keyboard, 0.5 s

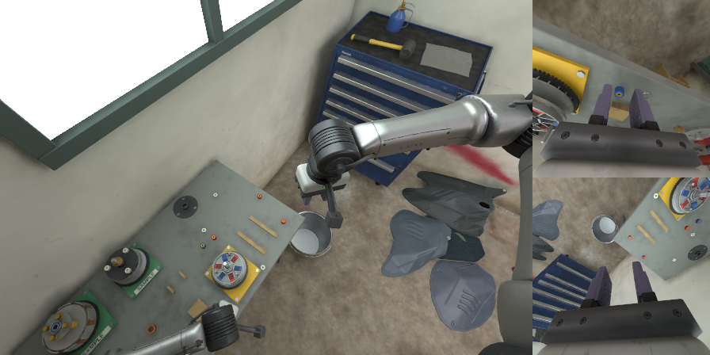R 113 477 244, -1 100 0, -97 -1 -25, 35. L -125 780 -12, -13 99 6, -37 0 -93, 30. Base. Head -24 59. Camera 825, 0 85 52, 100 0 0

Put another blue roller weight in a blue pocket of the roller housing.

L> d1 f24 w1
